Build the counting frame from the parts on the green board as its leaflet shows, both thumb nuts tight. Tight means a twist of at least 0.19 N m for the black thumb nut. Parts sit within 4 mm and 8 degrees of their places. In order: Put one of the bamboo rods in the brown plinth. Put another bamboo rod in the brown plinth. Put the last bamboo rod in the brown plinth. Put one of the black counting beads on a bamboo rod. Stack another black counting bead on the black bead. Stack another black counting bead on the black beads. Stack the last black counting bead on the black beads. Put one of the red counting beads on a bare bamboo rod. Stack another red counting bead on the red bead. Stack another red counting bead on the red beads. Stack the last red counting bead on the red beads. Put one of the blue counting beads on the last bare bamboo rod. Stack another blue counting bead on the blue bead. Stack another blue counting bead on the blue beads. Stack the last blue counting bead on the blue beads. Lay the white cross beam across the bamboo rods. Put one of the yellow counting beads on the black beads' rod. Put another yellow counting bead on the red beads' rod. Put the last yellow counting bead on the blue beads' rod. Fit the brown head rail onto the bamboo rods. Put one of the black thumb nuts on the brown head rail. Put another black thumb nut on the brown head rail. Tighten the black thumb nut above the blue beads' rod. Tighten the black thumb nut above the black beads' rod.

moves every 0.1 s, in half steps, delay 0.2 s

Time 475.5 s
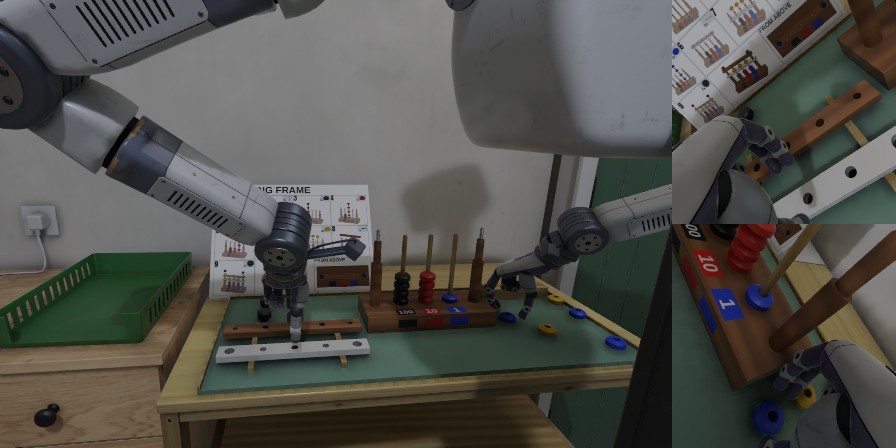C515 R597595431500600500432500573041t515519624i524576625m507575625r490540566l479539559e680507383 L484585393500600500513500401046t515484624i524423625m507423625r490460566l478461560e427488337

R500504500t500503500i500496500m500495500r501500500
Rt500503500i500496500m500495500
Rt500503500i500496500m500495500
Rt500504500i500496500m500495500
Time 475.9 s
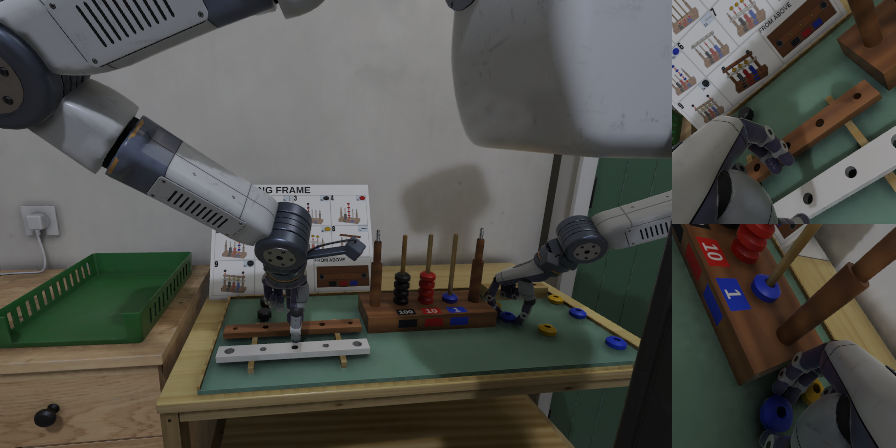C515 R597598431500600500432500574031t515523624i524571625m507569625r490540566l479539559e679509382 L484585393500600500513500401046t515484624i524423625m507423625r490460566l478461560e427488337

Rt500499500i500496500m499500500
Rt500503499i500499500m500499499
Rt500510498i499498499m500496498r500500498l500500498
R500484500t501514497i499496499m500494498r500500497
